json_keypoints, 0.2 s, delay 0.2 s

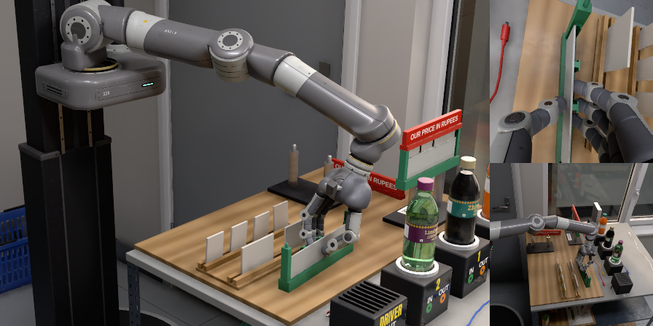R 738 129 75, -18 -37 -91, -96 -13 24, 11, tips 0 -20 175, 30 9 178, 0 15 178, -30 8 178. Base. Camera 1774 -1085 865, -68 64 -36, 68 73 1
{"arm": {"points": [759.3, 173.9, 184.7, 753.1, 131.5, 71.5, 723.1, 127.5, 78.9], "thumb": [0.0, -19.6, 175.3], "index": [30.3, 8.7, 177.6], "middle": [0.0, 14.9, 177.9], "ring": [-30.3, 8.3, 177.7]}, "base": [0.0, 0.0, 0.000]}

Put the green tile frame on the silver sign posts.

{"arm": {"points": [759.5, 174.1, 189.1, 748.0, 130.9, 77.3, 728.7, 128.4, 82.0], "thumb": [0.0, -10.0, 172.3], "index": [30.3, 6.1, 176.1], "middle": [0.0, 8.7, 175.9], "ring": [-30.3, 5.5, 176.3]}}
